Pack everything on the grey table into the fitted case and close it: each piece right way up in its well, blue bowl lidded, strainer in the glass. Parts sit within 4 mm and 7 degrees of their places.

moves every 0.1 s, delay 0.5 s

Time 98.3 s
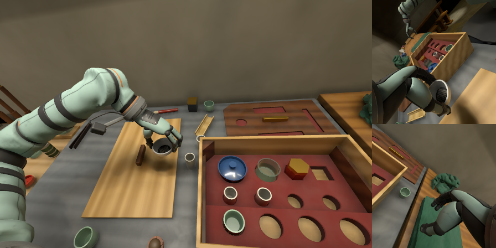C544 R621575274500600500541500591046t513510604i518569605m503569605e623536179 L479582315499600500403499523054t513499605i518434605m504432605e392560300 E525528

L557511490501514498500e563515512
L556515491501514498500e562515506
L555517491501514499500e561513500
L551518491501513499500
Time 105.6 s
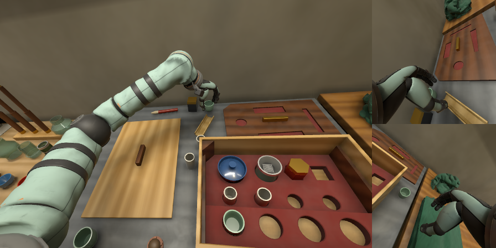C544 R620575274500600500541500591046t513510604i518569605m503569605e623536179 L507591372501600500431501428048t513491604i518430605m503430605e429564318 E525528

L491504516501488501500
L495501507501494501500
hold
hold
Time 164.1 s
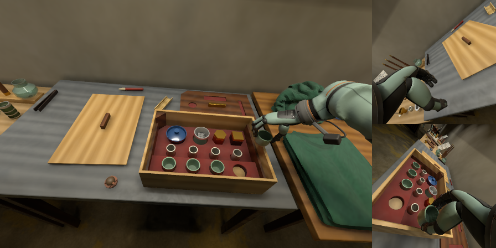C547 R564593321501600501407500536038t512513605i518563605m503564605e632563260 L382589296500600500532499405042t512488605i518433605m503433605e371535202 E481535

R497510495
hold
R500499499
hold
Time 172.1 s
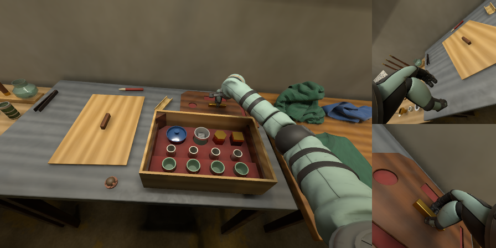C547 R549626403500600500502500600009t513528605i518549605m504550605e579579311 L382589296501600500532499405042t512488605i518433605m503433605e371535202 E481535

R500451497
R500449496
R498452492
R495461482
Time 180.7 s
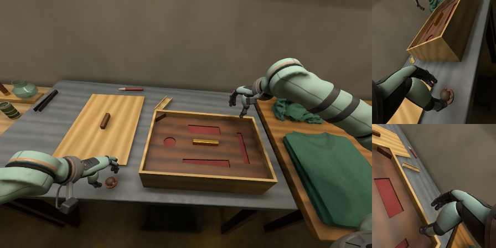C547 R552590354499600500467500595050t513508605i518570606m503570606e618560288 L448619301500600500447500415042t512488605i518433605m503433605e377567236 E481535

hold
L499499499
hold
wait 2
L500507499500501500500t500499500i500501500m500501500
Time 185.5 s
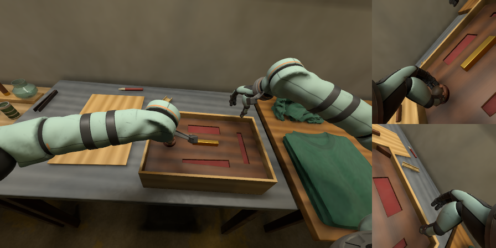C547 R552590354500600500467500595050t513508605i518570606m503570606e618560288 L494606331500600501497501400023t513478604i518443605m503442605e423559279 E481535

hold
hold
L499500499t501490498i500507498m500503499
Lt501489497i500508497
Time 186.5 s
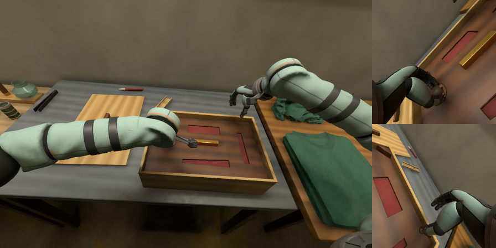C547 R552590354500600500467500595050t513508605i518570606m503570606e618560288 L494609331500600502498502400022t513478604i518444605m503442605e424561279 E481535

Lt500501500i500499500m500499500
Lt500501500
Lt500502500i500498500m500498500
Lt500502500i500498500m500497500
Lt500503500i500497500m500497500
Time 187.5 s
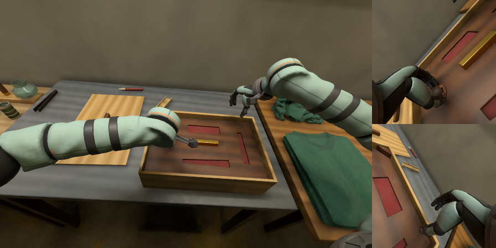C547 R552590354500600500467500595050t513508605i518570606m503570606e618560288 L495609331500600502498502400028t512481604i518441605m503439605e424561279 E481535

L499484499499500500500
L499475499498500500500
L499469499
L500471499499500500500
L499478499
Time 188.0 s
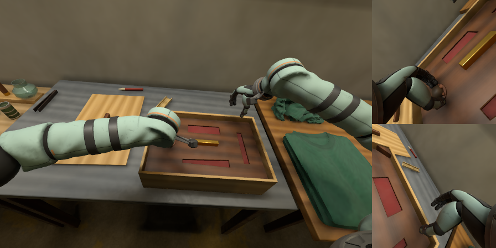C547 R552590354500600500467500595050t513508605i518570606m503570606e618560287 L494608331500600502498502400035t512484604i518437605m503437605e424560279 E481535

L499488499499500500500
hold
hold
hold
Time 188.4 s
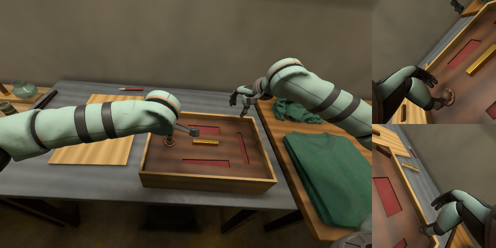C547 R552590354500600500467500595050t513508605i518570606m503570606e618560288 L494596331500600500498500400036t512485604i518436605m503436605e424553279 E481535

B501501495
B504504485
B507508474
B510511462
B513514451
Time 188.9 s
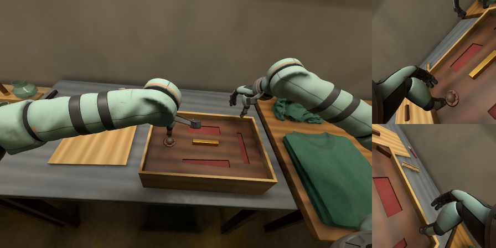C547 R552590354500600500467500595050t513508605i518570606m503570606e618560288 L494594331500600499498499400036t512485604i518436605m503436605e424551279 E481535

B515517443
B517518436
B519519430
L500498499 B520521426
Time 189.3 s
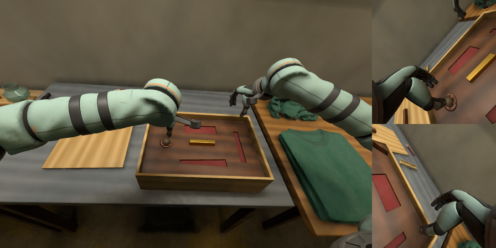C547 R552590354500600500467500595050t513508605i518570606m503570606e618560288 L494594331500600499498499400036t512485604i518436605m503436605e423552280 E481535

B520521425
B520520426
B519520429
B518519434
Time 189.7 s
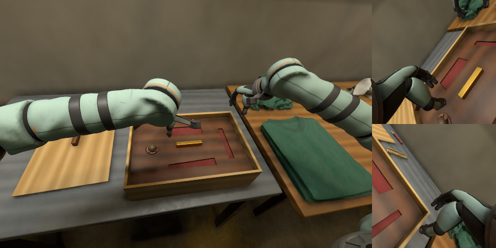C547 R552590354500600500467500595050t513508605i518570606m503570606e619560285 L494594331500600499498499400036t512485604i518436605m503436605e425551283 E481535

B516517440
B514514449
B511512459
B508509470
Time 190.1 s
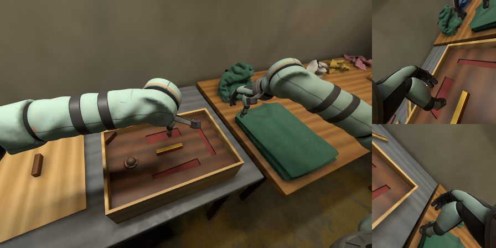C547 R552590354500600500467500595050t513508605i518570606m503570606e619560285 L494594331500600499498499400036t512485604i518436605m503436605e425551282 E481535

B505505481
hold
hold
hold
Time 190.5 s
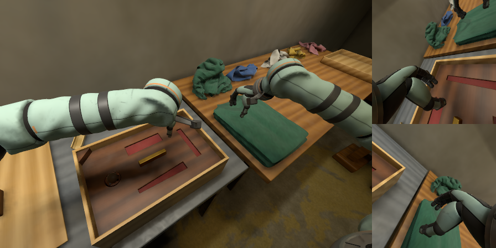C547 R552590354500600500467500595050t513508605i518570606m503570606e619560286 L495594331500600499498499400036t512485604i518436605m503436605e425551281 E481535

hold
hold
hold
hold
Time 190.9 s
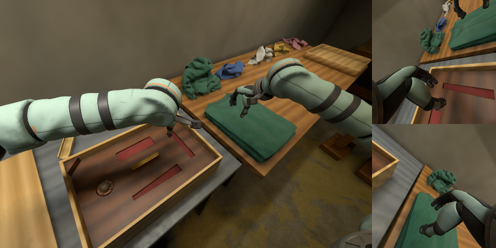C547 R552590354500600500467500595050t513508605i518570606m503570606e618560287 L495593331500600499498499400036t512485604i518436605m503436605e424551279 E481535

hold
E503500
E520499
E550496
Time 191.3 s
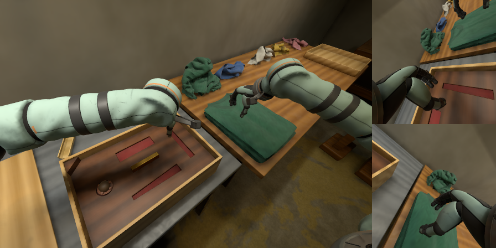C547 R552590354500600500467500595050t513508605i518570606m503570606e618560287 L494594331500600499498499400036t512485604i518436605m503436605e424551279 E481535

E584493
E609490
E618489
E609490
E583493
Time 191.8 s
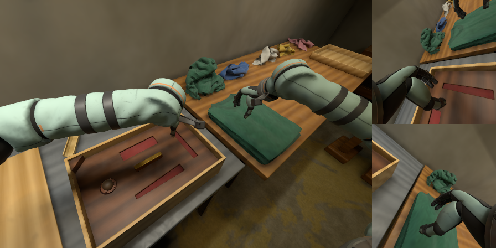C547 R567590347500600500479500598050t513508605i518570606m503570606e625560273 L507594331500600499486499401036t512485604i518436605m503436605e431551288 E488534

hold
hold
hold
hold
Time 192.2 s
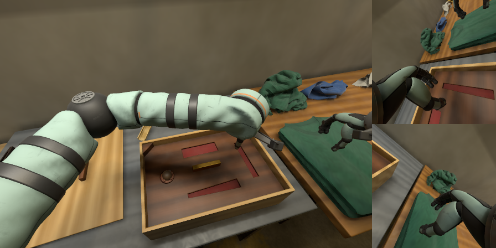C545 R610591308500600500522500598050t513508605i518570606m503570606e632561216 L549594318500600499446499416036t512485604i518436605m503436605e462552311 E513532

hold
hold
hold
L489499507500498500500t501497500i500503500m501504500
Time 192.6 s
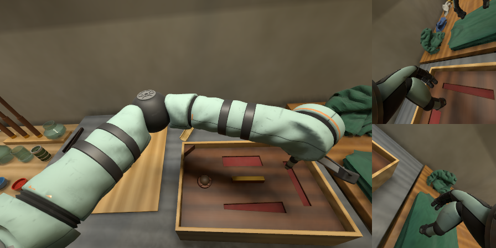C543 R622591289500600500537500593050t513508605i518570606m503570606e628561195 L563595309500600499433499426036t512485604i518436605m503436605e476553316 E523531

L478500516500496500500t501496500i500502500m501501500
L467501526500494500500t500498500m500502500
L459502532500492500500t500498500i500502500m500501500
L455502535500491500500t500493499i500505499m500503499
L454502537500490500500t500499500i500501500m500501500
L454502537500490501500t500502500
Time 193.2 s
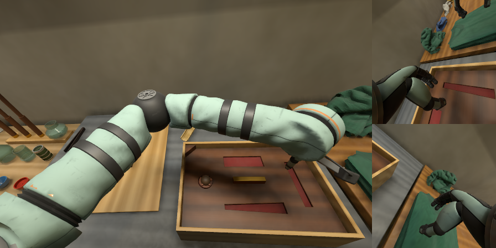C543 R622591289500600500537500593050t513508605i518570606m503570606e628561195 L560595311499600499434499424033t513483604i518438605m503437605e472553318 E523531

L453503537500491501500t500504501
L453503537500491500500
L454504537501491500500
L454508536501491501500
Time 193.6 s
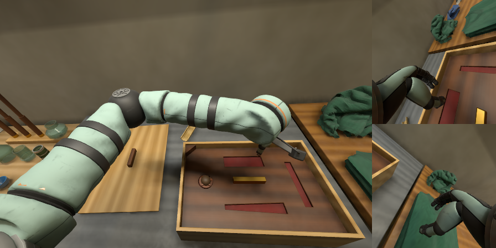C543 R622591289500600500537500593050t513508605i518570606m503570606e628561195 L543597326500600499444500417026t513479604i518441605m504439605e453554323 E523531

L455511536500490500500
L455512536500490500500
L455513536500491500500
L455513536501491500500
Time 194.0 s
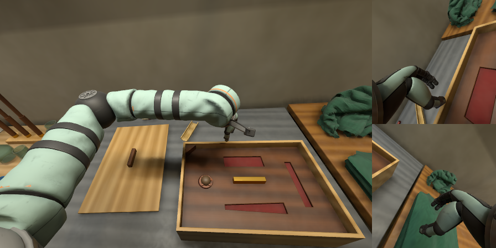C543 R622591289500600500537500593050t513508605i518570606m503570606e628561195 L522598343501600499457500410030t513482605i518440605m504439605e434554322 E523531

L455513535501491500500
L455513535501491500500
L455513536500491500500
L455512536500491500500
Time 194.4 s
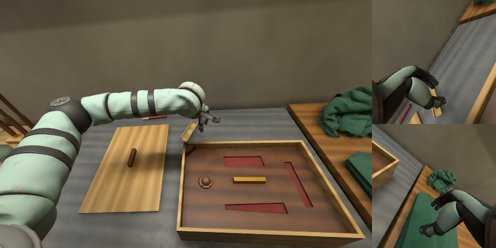C543 R622591289500600500537500593050t513508605i518570606m503570606e629561195 L502604359500600499470499405030t513482605i518440605m504439605e420556319 E523531

L455512535501491500500e496503498
L456513535501491501500
L456512535501491500500
L458512533501491500500
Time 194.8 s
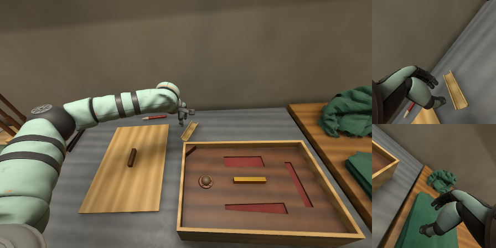C543 R622591289500600500537500593050t513508605i518570606m503570606e629561195 L480612378500600499485499401030t513482605i518440605m504439605e412558315 E523531

L463511530501492500500
L472508523501494500500
L482505514501496501500
L491502506
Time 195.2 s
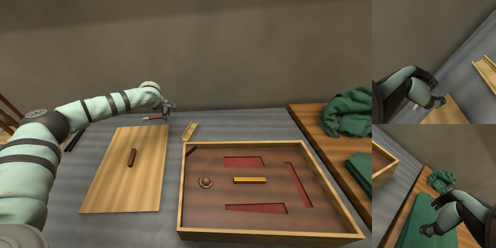C543 R622591289500600500537500593050t513508605i518570606m503570606e629561195 L462617392500600499497499400030t513482605i518440605m504439605e411560315 E523531

L498500501501499500500
L501498499
hold
hold
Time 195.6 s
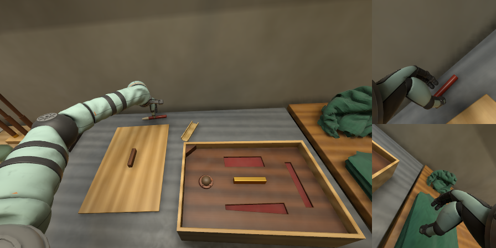C543 R622591289500600500537500593050t513508605i518570606m503570606e629561195 L447622404500600499508499400030t513482605i518440605m504439605e415564316 E523531

hold
hold
L501498498
hold
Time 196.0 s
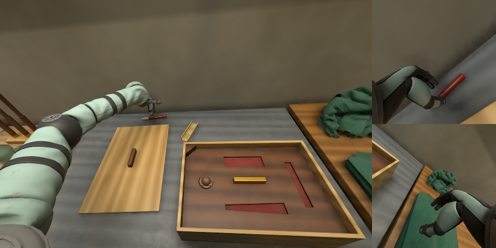C543 R622591289500600500537500593050t513508605i518570606m503570606e629561195 L446623405500600500509500400030t513482605i518440605m504439605e415564316 E523531

L500498499
hold
hold
L500507501500501500500t500498500i500501500m500502500
L501515503t500494499i500502500
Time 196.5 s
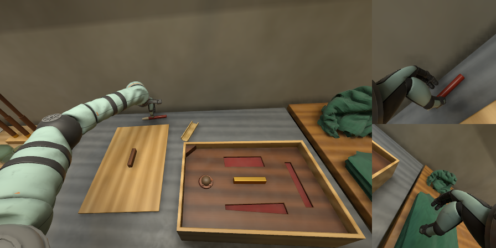C543 R622591289500600500537500593050t513508605i518570606m503570606e629561195 L446623405500600500509500400030t513482605i518440605m504439605e415564316 E523531

L501516502t500497500m500502500
L500514500501500500500t500498500
L500508498t500494499i500503499m500502499
Lt500496500i500504500m500505500
Lt500496500
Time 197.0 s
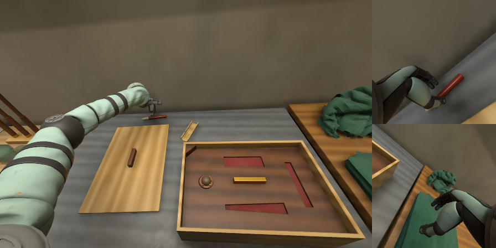C543 R622591289500600500537500593050t513508605i518570606m503570606e629561195 L447626406500600499508499400027t513480605i518441605m504440605e418566317 E523531

Li500503501m500504501
Lt500497500i500504500m500505500
Lt500496500i500505500m500505500
Lt500501500i500506500m500501500
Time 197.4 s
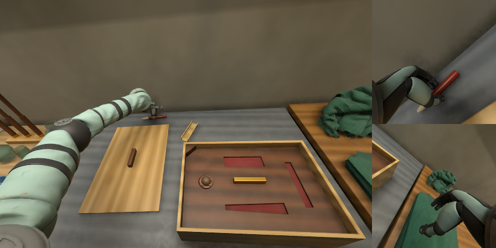C543 R622591289500600500537500593050t513508605i518570606m503570606e629561195 L447631406500600500508500400019t513475604i518444605m504443605e419569316 E523531

Lt500496499i500502499m500501499
Lt501490497i499504498m500503498
Lt501485495i499507497m500504498
hold
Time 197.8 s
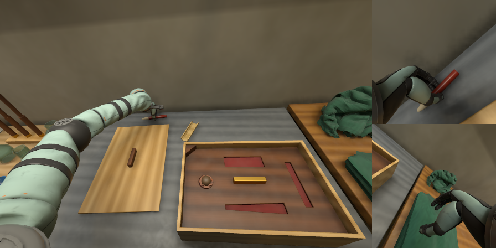C543 R622591289500600500537500593050t513508605i518570606m503570606e629561195 L447631406500600500508500400013t513474605i518448606m504448606e419569316 E523531

L500496499i500508497m500505498
L502489497500501500500
L505481493500503500500
L514478486500506500500
